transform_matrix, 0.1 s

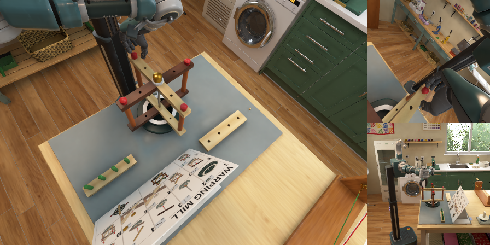R 280 -248 278, 1 0 -100, -100 8 -1, 35, tips 15 22 125, 21 71 126, 4 71 126, -13 72 122, -28 74 110. Base. Camera 584 -604 726, -11 41 -91, 89 44 9
matrix: -0.084 -0.996 0.008 0.280 -0.996 0.084 0.001 -0.248 -0.002 -0.007 -1.000 0.278; gripper: 0.035; thumb: 0.015 0.022 0.125; index: 0.021 0.071 0.126; middle: 0.004 0.071 0.126; ring: -0.013 0.072 0.122; little: -0.028 0.074 0.110
base: 0.000 0.000 0.000

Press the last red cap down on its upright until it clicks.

matrix: -0.084 -0.996 0.008 0.287 -0.996 0.084 0.001 -0.248 -0.001 -0.008 -1.000 0.270; thumb: 0.015 0.021 0.125; middle: 0.004 0.072 0.126
